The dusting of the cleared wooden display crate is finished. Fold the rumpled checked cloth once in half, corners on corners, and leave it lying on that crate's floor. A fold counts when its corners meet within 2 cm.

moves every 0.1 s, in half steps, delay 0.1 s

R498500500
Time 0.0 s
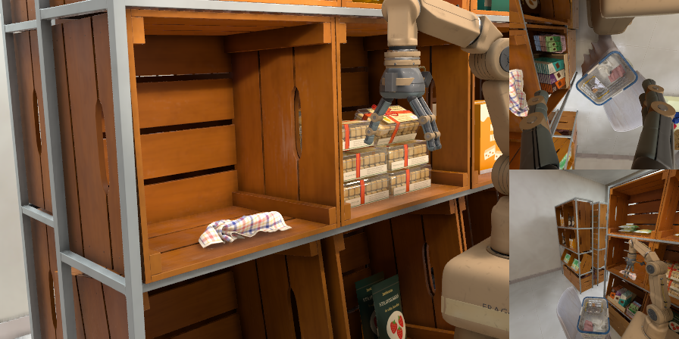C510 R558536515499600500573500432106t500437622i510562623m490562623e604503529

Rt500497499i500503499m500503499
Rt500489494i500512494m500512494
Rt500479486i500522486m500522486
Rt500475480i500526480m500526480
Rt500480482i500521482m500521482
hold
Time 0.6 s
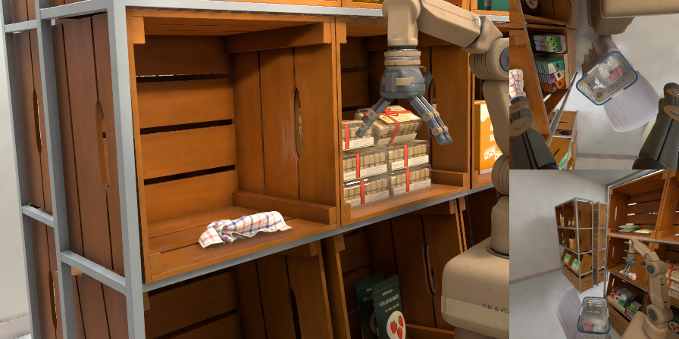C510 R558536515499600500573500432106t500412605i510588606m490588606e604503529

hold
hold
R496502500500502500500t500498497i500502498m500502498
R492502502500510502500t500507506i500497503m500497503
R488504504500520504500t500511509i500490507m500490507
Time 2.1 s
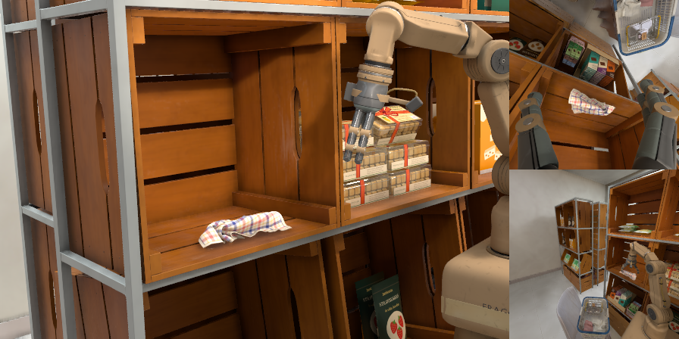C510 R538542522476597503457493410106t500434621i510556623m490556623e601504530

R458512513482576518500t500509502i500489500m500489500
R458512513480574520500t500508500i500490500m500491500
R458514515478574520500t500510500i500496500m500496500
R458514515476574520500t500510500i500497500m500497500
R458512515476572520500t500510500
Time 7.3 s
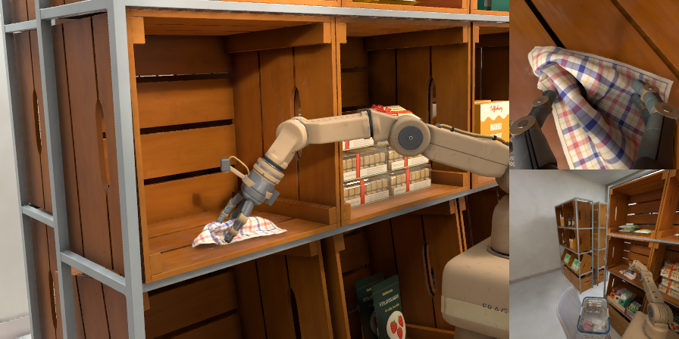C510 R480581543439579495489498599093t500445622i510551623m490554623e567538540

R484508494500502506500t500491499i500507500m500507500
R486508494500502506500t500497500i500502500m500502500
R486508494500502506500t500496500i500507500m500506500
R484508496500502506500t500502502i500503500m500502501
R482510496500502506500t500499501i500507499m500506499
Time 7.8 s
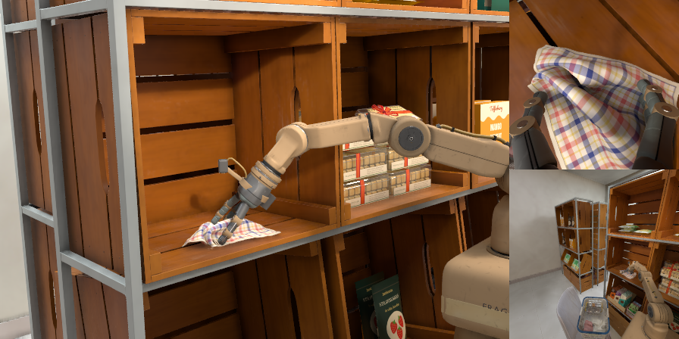C510 R477581542434575496492498600106t500436620i510557623m490563622e567538539

R482512494500502506500t500503503i500503500m500501500
R482512494500502508500t500499500i500508497m500505497
R482514496502502508500t500505503i500501500m500499501
R480514496502504506500t500501500i500505497m500503498
R480514496502504506500t500506502i500499500m500497501
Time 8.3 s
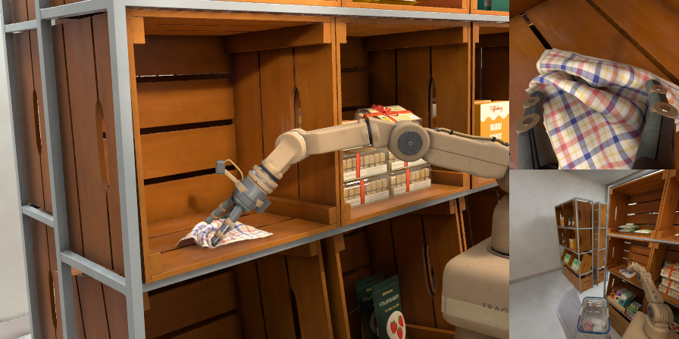C510 R474582541429570496494499600106t500433620i510566622m490572619e566540539

R486508496502502504500t500500499i500505497m500501498
R492496498t500504501i500501499m500496501
R494482500502500502500t500498498i500506496m500501498
R496470500t500503502i500497502m500494503
R500472500502504502500t500501502
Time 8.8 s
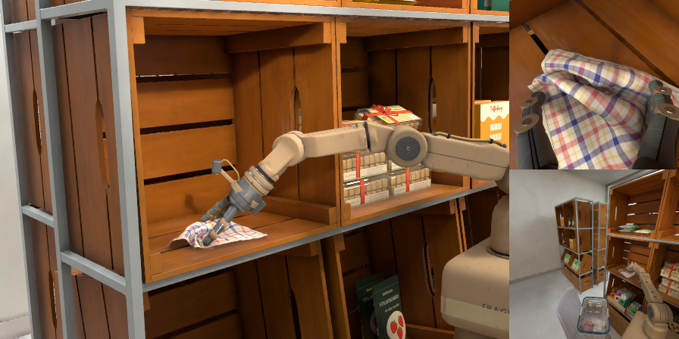C510 R471580540427568497495499600106t500434620i510569620m490571619e566542538

R502480496502510500500t500501502m500496503
R506478492500516500500t500502502i500495503m500496503
R512472490500522502500t500502501i500496502m500495503
R516464486500528504500t500501500m500498501
R516458484500532504500t500501500i500498501m500498500
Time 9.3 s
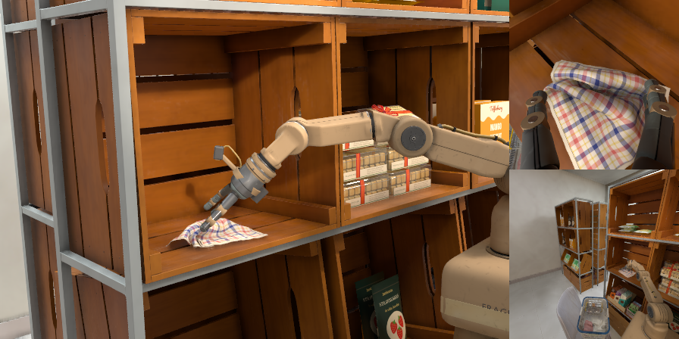C510 R473573540426567506506499600106t500436622i510564623m490565622e568536535

R514462486500532504500m500497501
R512468488500528504500m500498501
R508476492500520504500
R506486496500512502500
R502494498
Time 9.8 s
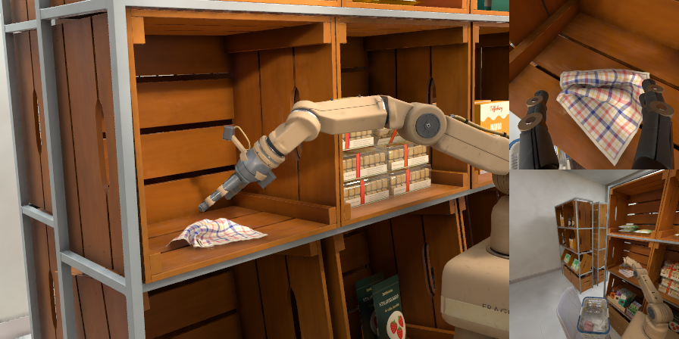C510 R476564537427564524532500595106t500437622i510562624m490562623e570531529

hold
hold
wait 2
R500504500500504500500t500503500i500498500m500498500
R502510500502508500500t500509500i500492500m500492500
R504518500506512502500t500512500i500489499m500489499
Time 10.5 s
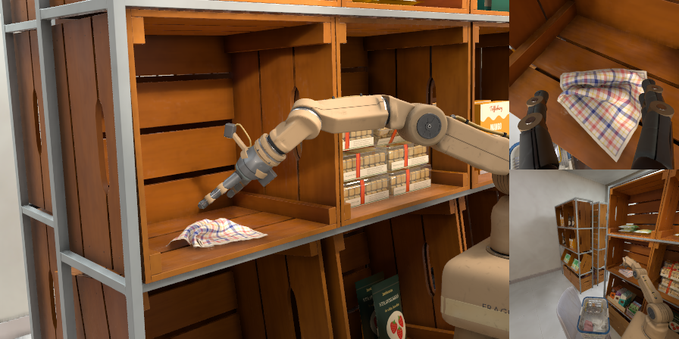C510 R477563537428564527535500594106t500439622i510561624m490561624e570532527

R506524500508518502500t500511500i500490499m500490499
R508532500510524502500t500505501i500500499m500501500
R508536502512528504500t500498500i500502500m500501500
R508538502510526504500t500496500i500498500m500497500
R506538500508520502500t500501499i500495500m500496500
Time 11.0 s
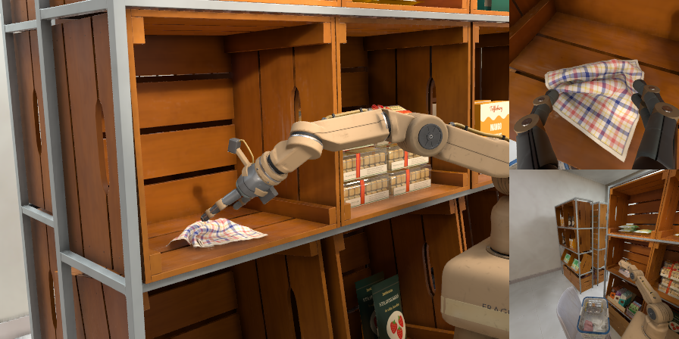C510 R479570537433560544551494586089t500449623i510553623m490553623e569536523

R504536500506514500500t500504500m500496500
R504534500502508500500t500503500i500499500m500499500
R502530500t500501500
R500522500500500500500i500499500m500498500
R500514500m500499500
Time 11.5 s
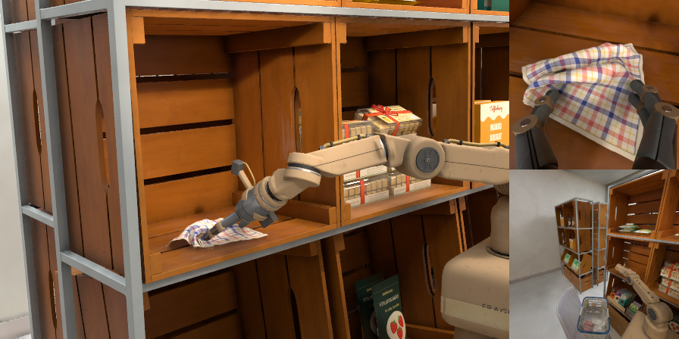C510 R480579537438557554561492579084t500450623i510549623m490549623e567545520

R502508500
R504506502494496490500i500498500m500499500
R508506504488490482500t500501500
R510506506484488478500
R512506508484488478500i500499500m500499500
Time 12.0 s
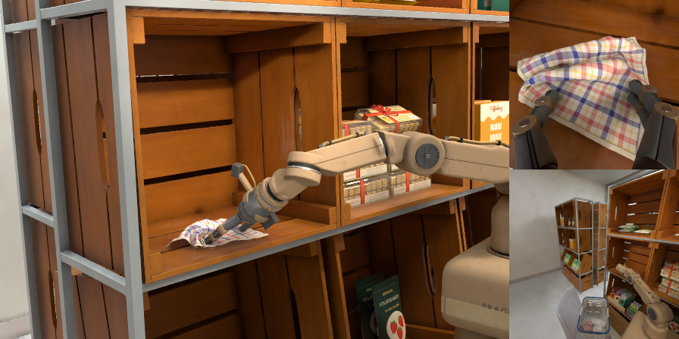C510 R481581538440564548557493582083t500449622i510547623m490547623e567541523

R510506506488486480500
R512504506490486482500t500503500i500499500m500499500
R512506506492486484500m500499500
R512506506492486484500
R516506508490482480500
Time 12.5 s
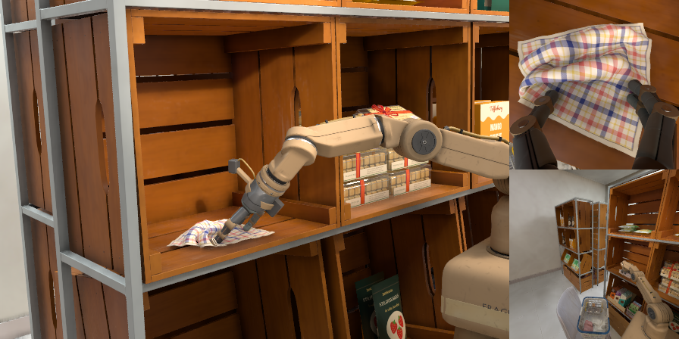C510 R484581539445576534547495588082t500450622i510546623m490547623e568537527

R520504508490478478500t500502501i500501500m500501500
R522504508492476480500i500502500m500502500
R522506510492476482500t500501501i500503500m500503500
R524506508496476486500m500502500
R524506508498474492500
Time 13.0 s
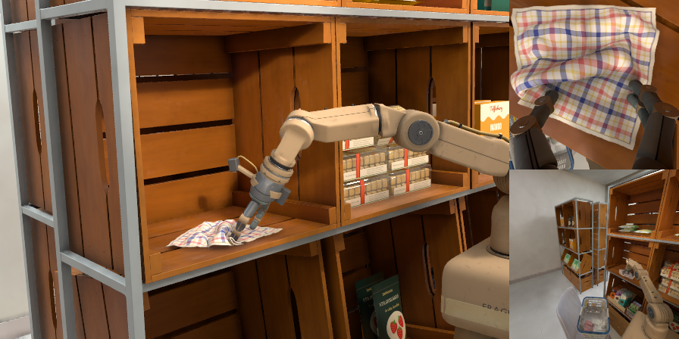C510 R489581541453587517529497596083t500449622i510547623m490547623e568534533

R526506509500474496500
R526506509502476498500i500501500m500501500
R524506508502476498500
R524506508502476498500t500503500
R524506508502476498500
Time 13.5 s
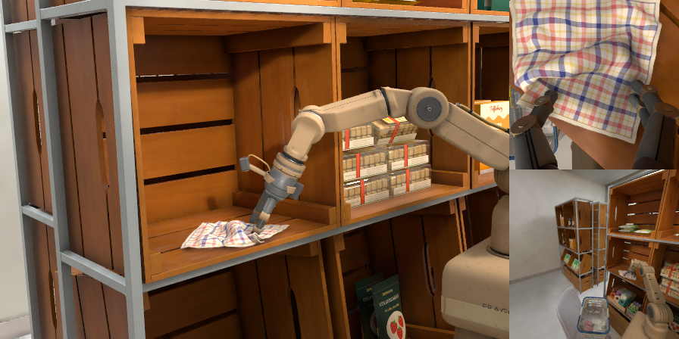C510 R495581543453588506507497600085t500449622i510549623m490549623e575524537

R522504506502478498500t500501501i500503500m500503500
R512498504502484498500
R504488502t500500501m500503500
R498476502t500498500i500503500m500503500
R498468500500500500500t500503500i500497500m500498500
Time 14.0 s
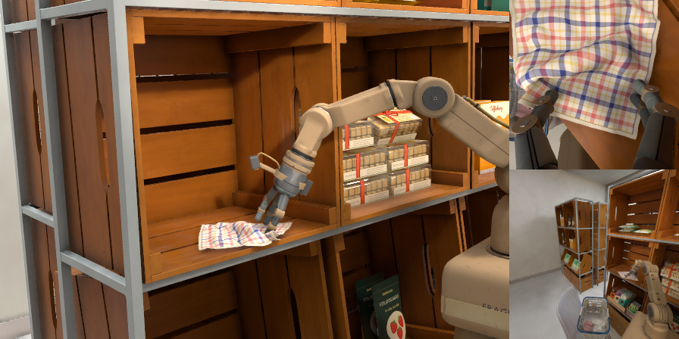C510 R500579545453588499492497600088t500449623i510551623m490551623e578519539

R496476496500502502500t500505500i500494500m500493500
R490486492500506506500i500490500m500490500
R482488486502512510500i500495500m500496500
R476484482502516514500i500495500m500496500
R468480475502520520500
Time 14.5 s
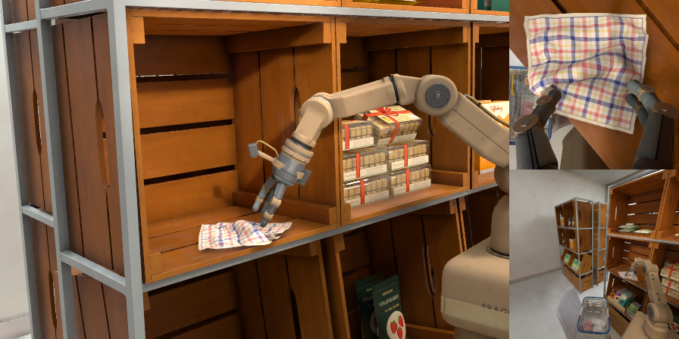C510 R498574543449586501497497600077t500453623i510544623m490545623e579519538

R465476471502524524500t500502500i500498500
R463476469502526524500t500503500
R463476469500526524500t500500499i500499500
R467478473500522522500m500499500
R472482477500518518500t500500499
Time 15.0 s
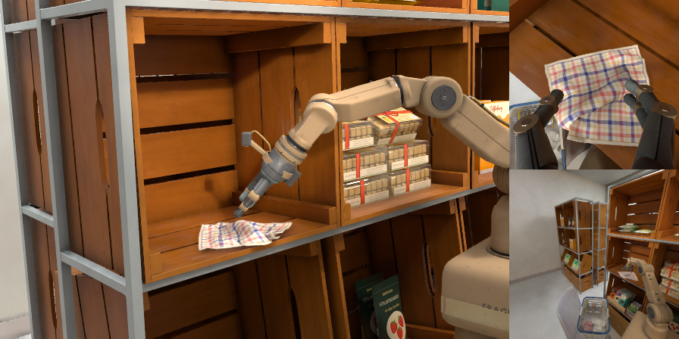C510 R488567536435574515520497598072t500455623i510542623m490543623e578519531

R480486484500514514500t500502500i500499500
R486492492500508508500i500501500
R492496496500504504500
hold
hold
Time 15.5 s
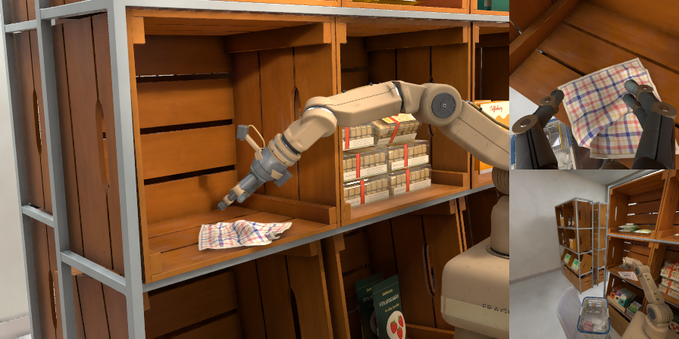C510 R484564532429567522530500595071t500456622i510542623m490542623e576522527

hold
R500504504500498498500t500497500i500503500m500503500
R498510508500494494500
R496516514500488490500t500498500i500502500
R494522520500484486500
